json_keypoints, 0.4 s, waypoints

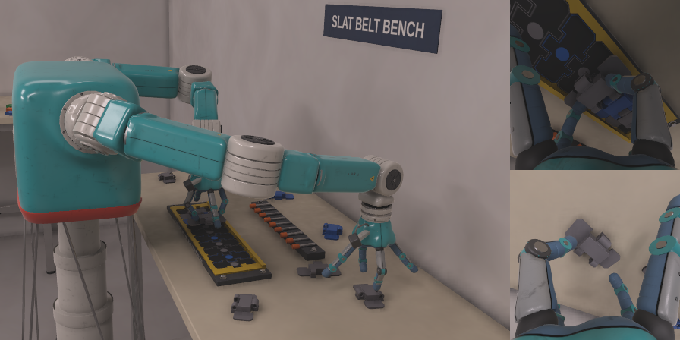R 531 -466 49, 0 0 -100, 21 98 0, 62, tips 0 -38 123, 94 0 111, 0 37 123, -94 0 111. L 309 -52 50, 1 0 -100, -100 0 -1, 37, tips 0 25 122, 95 0 110, 0 -25 122, -97 0 108. Base. Camera -88 -1376 586, 35 89 -29, 93 -36 3
{"right": {"points": [530.4, -466.8, 168.6, 522.3, -506.3, 48.4, 539.5, -426.5, 48.7], "thumb": [0.0, -37.9, 123.0], "index": [93.6, 0.0, 110.9], "middle": [0.0, 37.1, 123.1], "ring": [-93.6, 0.0, 110.9]}, "left": {"points": [307.6, -51.7, 169.6, 279.9, -51.4, 49.4, 337.2, -51.7, 49.8], "thumb": [0.0, 25.4, 122.1], "index": [94.6, 0.0, 110.0], "middle": [0.0, -25.3, 122.2], "ring": [-96.6, 0.0, 107.9]}, "base": [0.0, 0.0, 0.000]}

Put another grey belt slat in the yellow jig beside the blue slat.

{"right": {"points": [530.4, -466.7, 168.6, 522.4, -506.4, 48.4, 539.5, -426.4, 48.8], "thumb": [0.0, -37.3, 123.4], "index": [96.7, 0.0, 108.1], "middle": [0.0, 37.2, 123.5], "ring": [-96.7, 0.0, 108.1]}, "left": {"points": [308.4, -50.4, 163.3, 287.9, -50.1, 43.2, 330.6, -50.2, 43.4], "thumb": [0.0, -0.2, 107.6], "index": [99.5, 0.0, 105.1], "middle": [0.0, 10.2, 99.1], "ring": [-97.9, 0.0, 106.6]}}
